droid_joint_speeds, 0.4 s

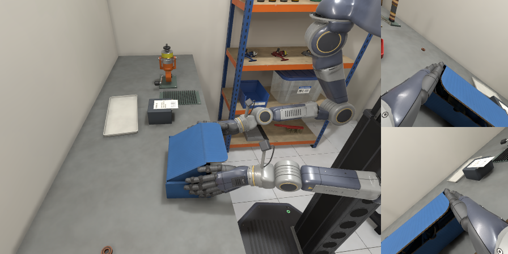R joints 12 -24 -21 108 21 -15 49, 446 -53 91, 54 77 -34, 80 -59 -7, 30, tips 56 104 74, 27 143 97, 4 154 102, -18 145 97, -40 123 86. L joints 9 -24 -22 108 3 -14 69, 444 48 89, 56 -76 -34, -78 -62 8, 28, tips 53 -105 74, 27 -143 97, 4 -153 102, -18 -144 97, -40 -123 85. Torso joints 606. Base. Camera 494 525 616, 2 -79 -61, -100 -3 1

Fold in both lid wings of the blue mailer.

[0.07, 0.11, 0.14, 0.29, 0.07, -0.50, 0.13, 0.66, 0.000, 0.002, -0.003, 0.000, 0.000, 0.000, 0.000, 0.000, 0.000, 0.000, 0.000, 0.000, -0.002, 0.003, -0.002, -0.25, 0.13, 0.38, 0.30, 0.35, -0.47, -0.08, 0.66, 0.000, -0.001, -0.001, 0.000, 0.000, 0.000, 0.000, 0.000, 0.000, 0.000, 0.000, 0.000, 0.000, 0.000, 0.000, 0.000, 0.000, 0.000, 0.000]
